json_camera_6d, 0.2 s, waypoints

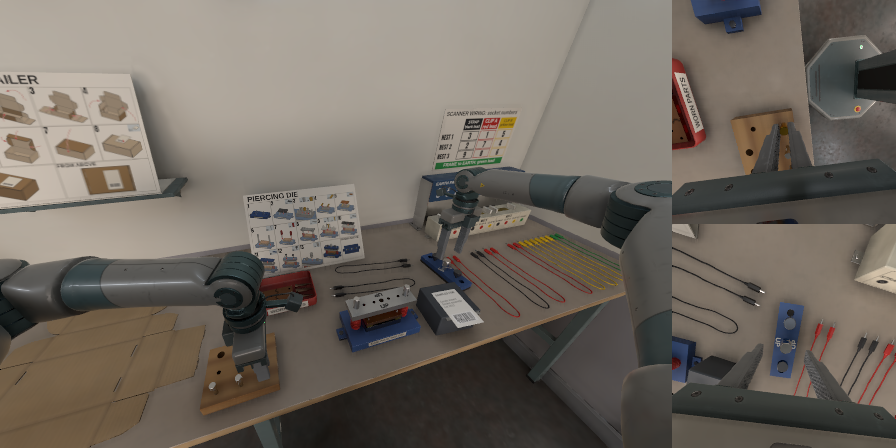R 393 97 778, 0 87 50, 91 -20 36, 76. L -157 311 483, 0 87 50, 29 48 -83, 15. Base. Camera 1377, 0 -86 -50
{"right": {"position": [0.393, 0.097, 0.778], "rotation": [-0.409, -0.454, 0.792, 0.913, -0.202, 0.355], "gripper": 0.076}, "left": {"position": [-0.157, 0.311, 0.483], "rotation": [0.957, -0.141, 0.252, 0.289, 0.481, -0.828], "gripper": 0.015}, "base": [0.000, 0.000, 0.000]}

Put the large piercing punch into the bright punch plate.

{"right": {"position": [0.395, 0.105, 0.785], "rotation": [-0.406, -0.458, 0.791, 0.914, -0.206, 0.350], "gripper": 0.076}, "left": {"position": [-0.157, 0.312, 0.484], "rotation": [0.957, -0.144, 0.251, 0.289, 0.480, -0.828], "gripper": 0.000}, "base": [0.000, 0.000, 0.000]}
